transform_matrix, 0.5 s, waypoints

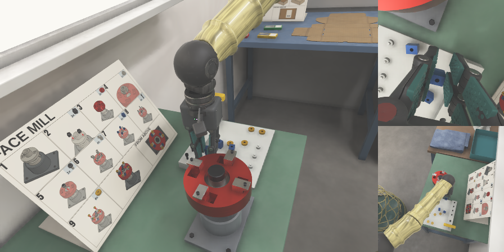R 797 12 98, 1 0 -100, 100 -9 1, 19. Base. Camera 658 434 522, 30 -73 -61, -95 -28 -14
matrix: 0.090 0.996 0.008 0.797 0.996 -0.090 0.001 0.012 0.001 0.007 -1.000 0.098; gripper: 0.019
base: 0.000 0.000 0.000

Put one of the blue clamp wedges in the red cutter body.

matrix: 0.120 0.993 0.007 0.796 0.993 -0.120 -0.006 0.054 -0.005 0.008 -1.000 0.211; gripper: 0.000
